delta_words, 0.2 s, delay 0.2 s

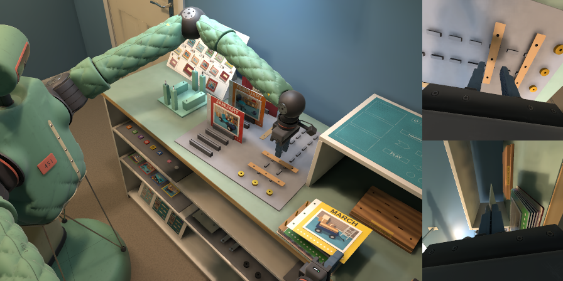R 347 855 485, 74 0 68, 11 99 -11, 1. L 261 868 906, -1 100 0, -67 0 -74, 31. Base. Camera 1758, 1 67 74, 100 -1 0

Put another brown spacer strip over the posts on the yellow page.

R left 13 down 3 away 16 tipaway 0 close 1 L right 2 down 25 B500500500
